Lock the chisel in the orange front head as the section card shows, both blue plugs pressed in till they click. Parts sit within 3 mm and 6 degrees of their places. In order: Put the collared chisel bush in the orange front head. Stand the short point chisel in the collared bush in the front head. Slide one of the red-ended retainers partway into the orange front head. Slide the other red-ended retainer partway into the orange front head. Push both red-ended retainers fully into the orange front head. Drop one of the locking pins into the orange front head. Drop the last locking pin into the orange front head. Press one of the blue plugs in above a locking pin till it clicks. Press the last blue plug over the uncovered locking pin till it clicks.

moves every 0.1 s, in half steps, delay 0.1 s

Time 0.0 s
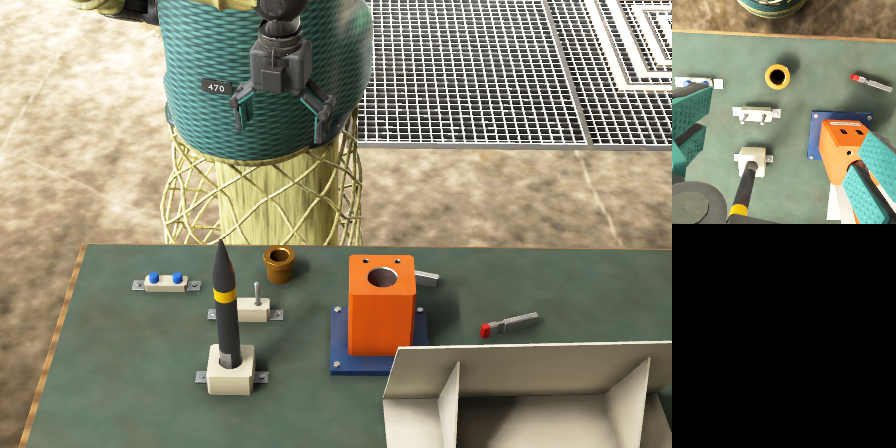C538 R478721588500600500597500475112e361653615

hold
B498500504
B494500516
B488500532
R505500503 B483499546
R505500503 B478499558
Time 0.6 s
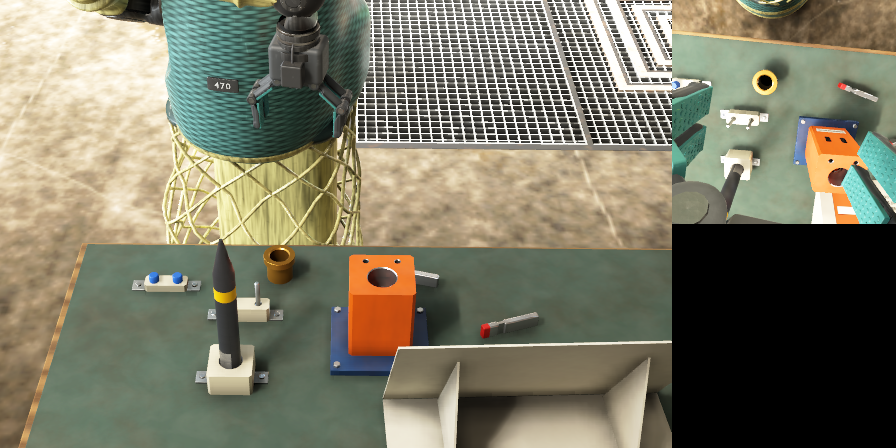C538 R487721593500600500598500481112e366653613

R504500501 B475499565
R502498502 B473498570
B473498572
B474498566
B477499558
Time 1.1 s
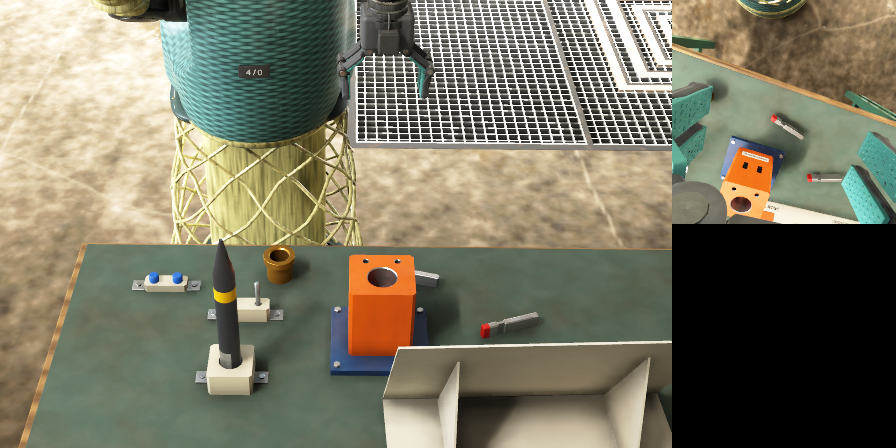C538 R523721623500600500600500509112e404653609

B481499547
R498500498 B486499535
B492500519
R497500496
hold
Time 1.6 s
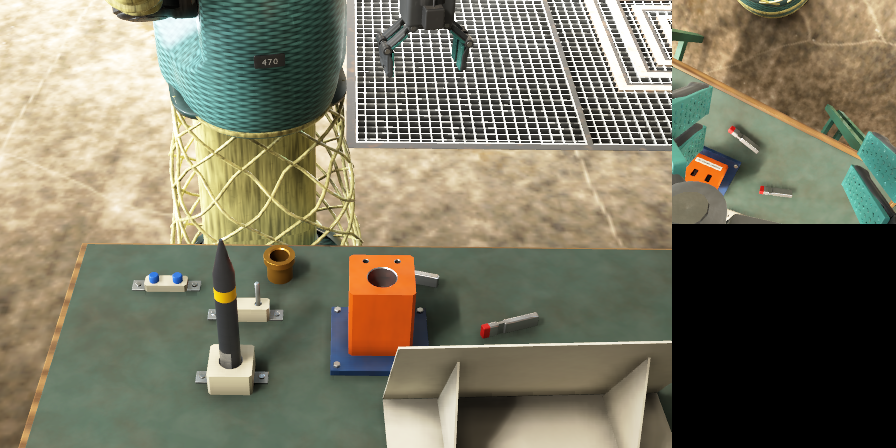C538 R534721637500600500598500520112e417653610

R498500498
hold
hold
hold
hold
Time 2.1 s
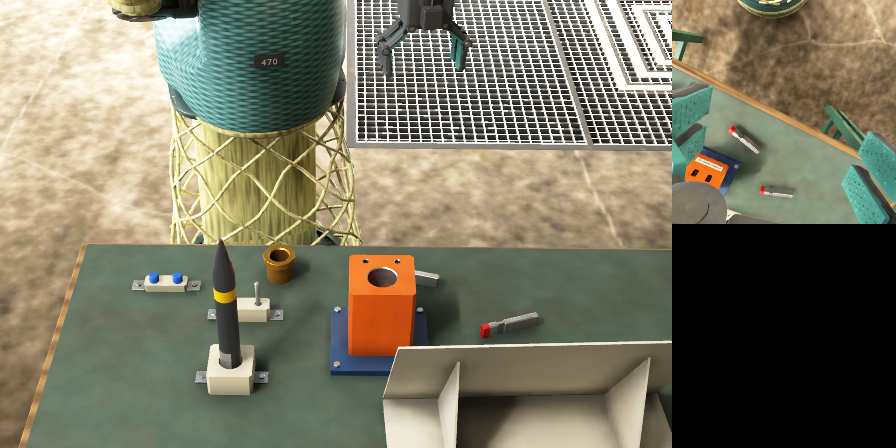C538 R534721637500600500598500520112e417653610

hold
hold
R490508492
R478520482
R459534469500502500500
R445544458500504500500
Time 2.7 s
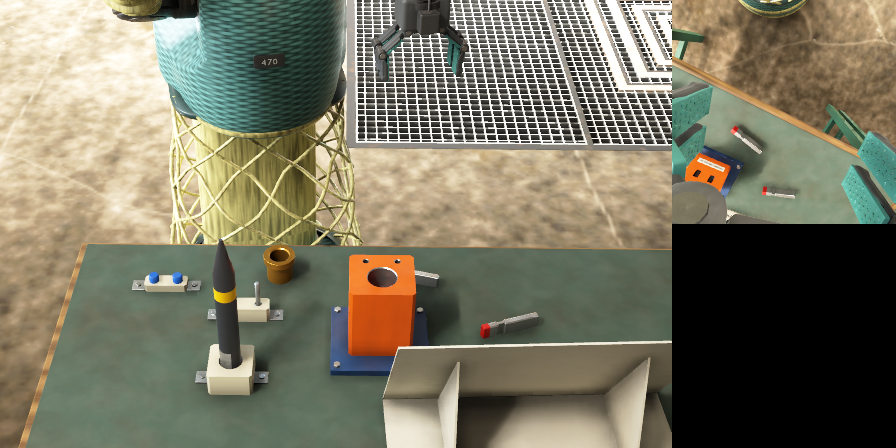C538 R530724634500600500598500519112e412655608

R435550449500504500500
R432552446500506500500
R430554444500506500500
R428554445500506500468
R430552444500508500500
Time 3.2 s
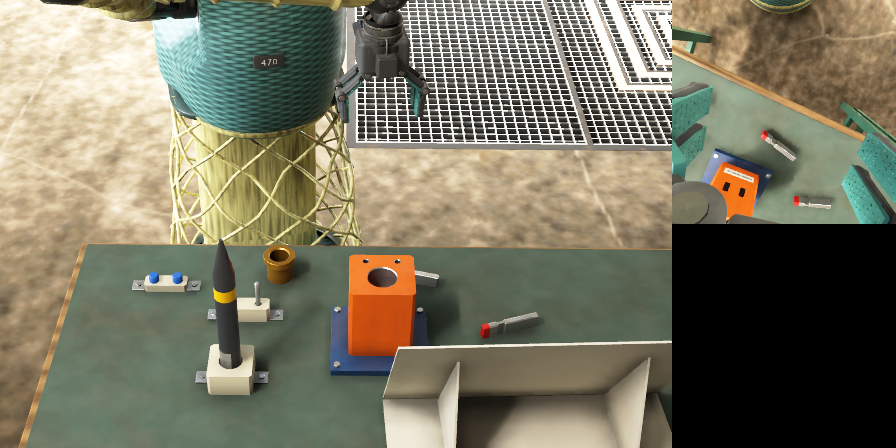C538 R514737621500600500599500515112e396663604

R430552446498508502500
R430554446498508502500
R430554446500508500500
R430554444500508500500
R432556446500506500500
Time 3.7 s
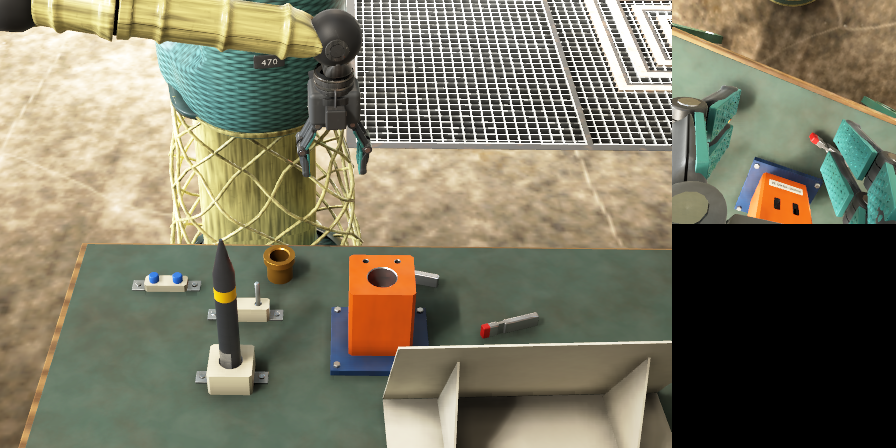C538 R493753605501600501600499507080e373674602

R435556447498506500500
R438556451498508502500
R447554459
R461550469500504500500
R478538482
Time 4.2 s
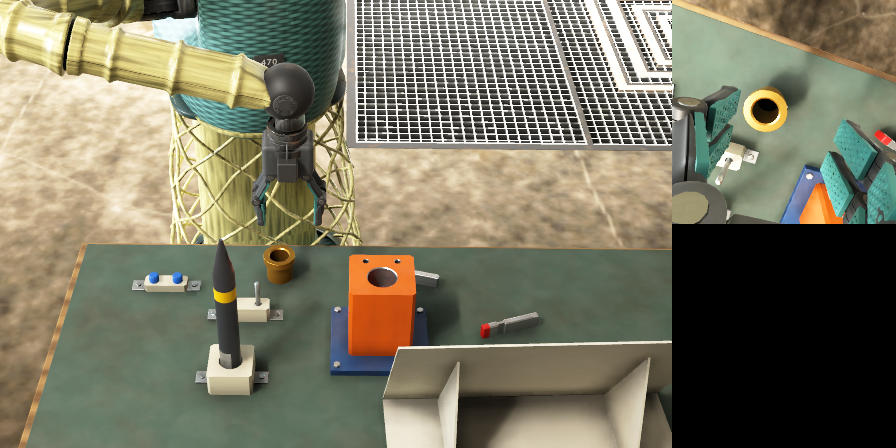C538 R478767593500600501600500502080e361682602

R489526494
R498512498
R500504500
hold
hold
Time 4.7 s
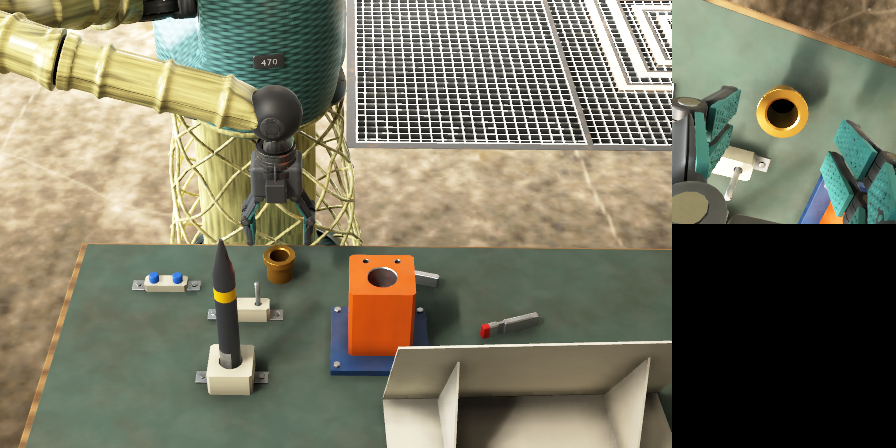C538 R474773590500600500600500501080e358685602

R500512500498502500486
R500526500
R500540500
R498546500
R500540500
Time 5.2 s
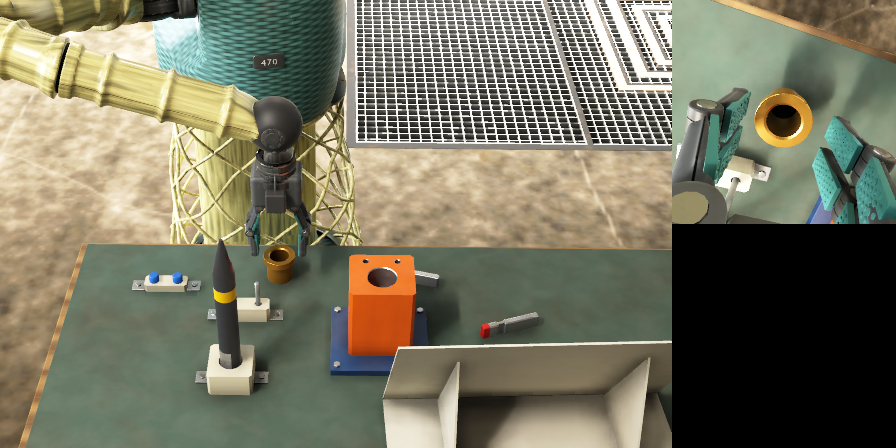C538 R474780590500600500600500500066e359687601

R500530500500500500500
R500516502
R500506502
hold
R500500500500500500476
hold
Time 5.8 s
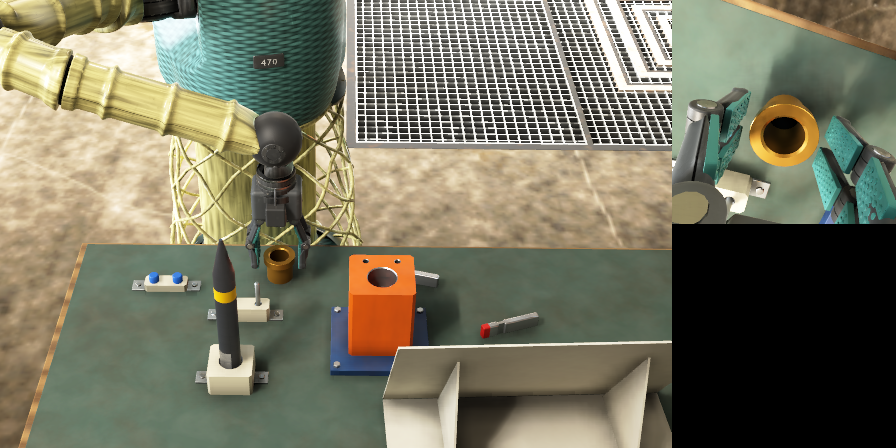C538 R474785590500600500600500500066e360690600

hold
hold
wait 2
R502484500
R506466497
R516440489500504500500e505478505
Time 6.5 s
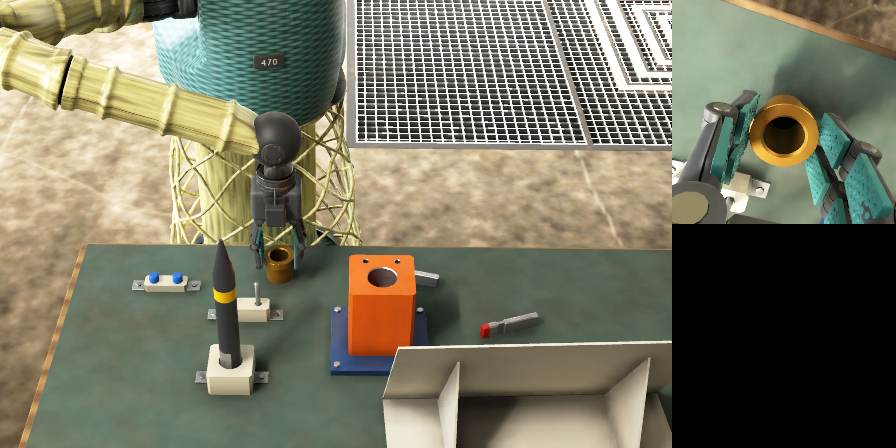C538 R474785590500600500600500500052e360690600

R528422478500508500500e517472503
R541416468500510500500
R549418460500512500500
R555420457500514500500
R556422454498514500500
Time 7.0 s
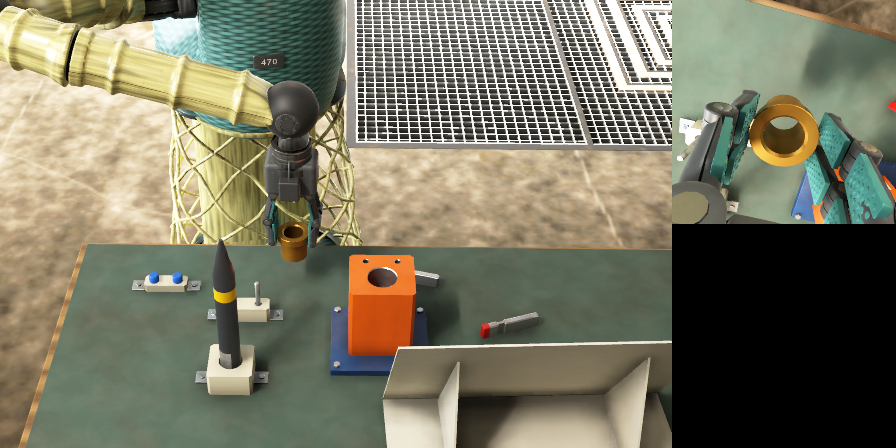C538 R484764582500600501600500491052e369680600

R558426452498514500500
R561432447498514500500
R564442443500514500500
R567452438500514500500
R568468432498516498500
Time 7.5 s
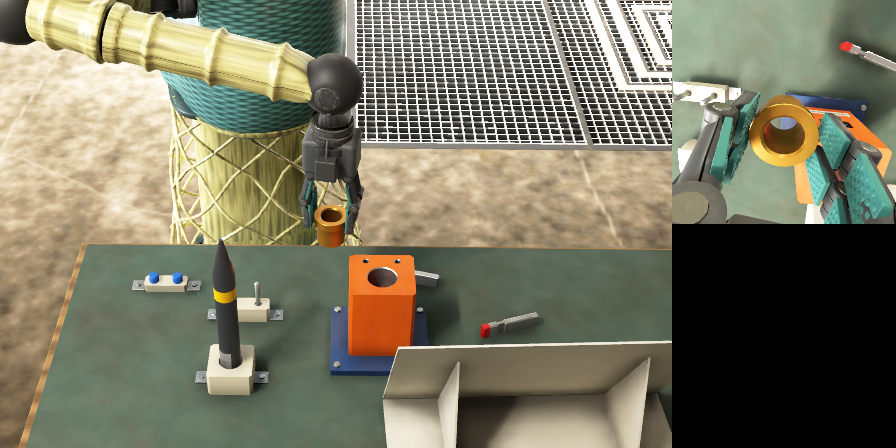C538 R500746568499600501598501478052e387674599

R566484432498516498500
R557500438498512498500
R545510448498508500500
R528516466498506500500
R515518483
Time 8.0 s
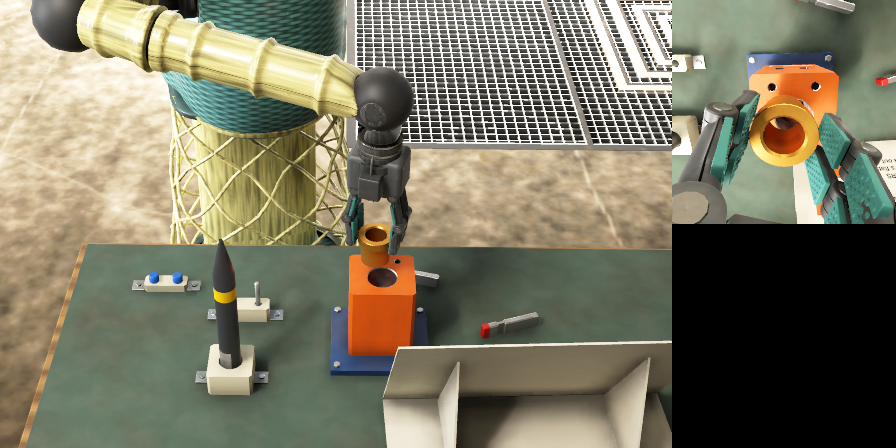C538 R514744552499600501595501468052e403676597

R505510493498502498500
hold
hold
hold
hold
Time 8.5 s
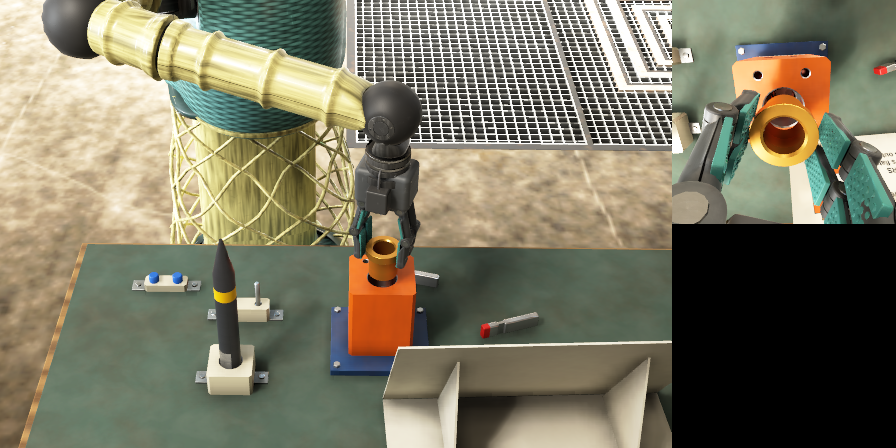C538 R516747550500600500594500466052e406678596

R501502504
R499508506
R499512504
R500512502
R500514502
R500516502
